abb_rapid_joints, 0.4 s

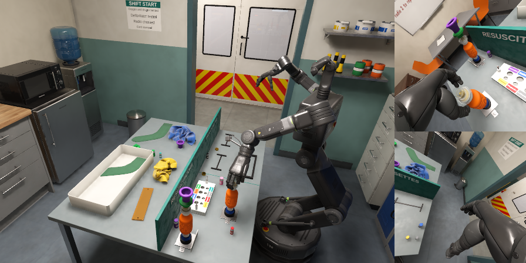R joints 100 38 -59 118 75 -110 71, 414 -131 392, 1 0 -100, 100 0 1, 96, tips 15 -12 123, 21 106 124, 4 106 125, -13 107 122, -28 104 102. L joints 37 134 -71 113 72 -55 101, 126 692 215, 0 0 -100, 14 -99 0, 55, tips 15 -12 124, 24 -82 125, 7 -81 125, -10 -40 66, -21 -39 59. Torso joints 311. Base. Camera -301 1506 1009, 54 -67 -50, -77 -64 3
T_ROB_R: MoveAbsJ [100.0,37.9,-59.4,117.8,74.7,-110.3,71.1], vmax, fine, tool0;
T_ROB_R: g_MoveTo 96.0;
T_ROB_R: Set_thumb [14.9,-12.0,123.1];
T_ROB_R: Set_index [21.1,105.6,124.2];
T_ROB_R: Set_middle [3.9,106.3,125.3];
T_ROB_R: Set_ring [-12.5,106.7,121.6];
T_ROB_R: Set_little [-28.1,104.4,102.2];
T_ROB_L: MoveAbsJ [37.4,134.5,-70.8,113.4,72.3,-55.4,101.0], vmax, fine, tool0;
T_ROB_L: g_MoveTo 54.6;
T_ROB_L: Set_thumb [14.5,-11.7,124.1];
T_ROB_L: Set_index [23.7,-81.6,125.0];
T_ROB_L: Set_middle [6.8,-80.9,125.1];
T_ROB_L: Set_ring [-9.7,-40.0,65.9];
T_ROB_L: Set_little [-21.4,-39.2,59.4];
Set_torso [310.7];
Set_base [0.0,0.0,0.0];

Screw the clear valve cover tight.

T_ROB_L: MoveAbsJ [26.0,121.4,-55.0,96.4,91.2,-89.2,136.6], vmax, fine, tool0;
T_ROB_L: g_MoveTo 54.5;
T_ROB_L: Set_thumb [14.7,-11.7,124.1];
T_ROB_L: Set_index [23.2,-82.2,125.0];
T_ROB_L: Set_middle [6.7,-81.0,125.0];
T_ROB_L: Set_little [-21.2,-39.2,59.6];
